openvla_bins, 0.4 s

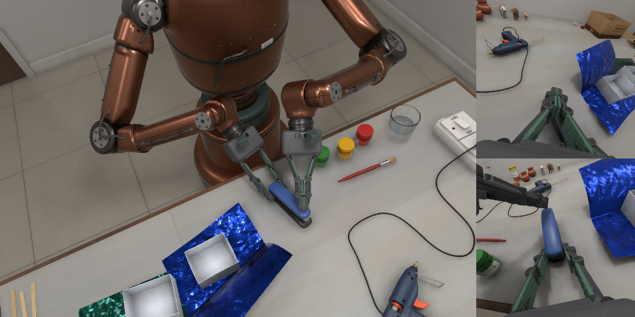R 100 84 1030, 57 81 12, -77 58 -28, 37. L 165 110 925, 5 100 8, -99 4 10, 0. Camera 935, -10 -55 -83

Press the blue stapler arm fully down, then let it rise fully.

128 128 128 128 128 128 54 125 110 107 128 128 128 0
